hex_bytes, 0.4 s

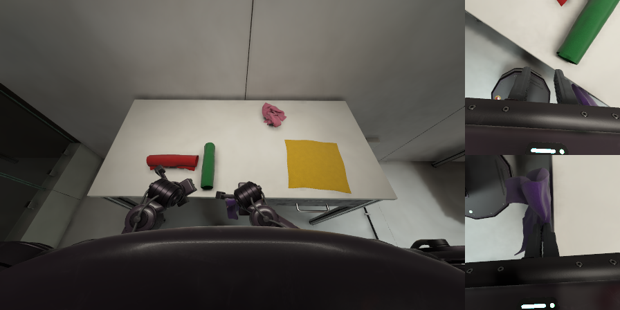R 45 667 189, 0 98 20, 0 -20 98, 2. L -184 620 212, 0 94 34, 87 -17 47, 34. Base. Head 0 58. Camera 1641, 0 85 53, 100 0 0

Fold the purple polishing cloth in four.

8048938DA87E81A802F7F800800800800800800B03800800800800800
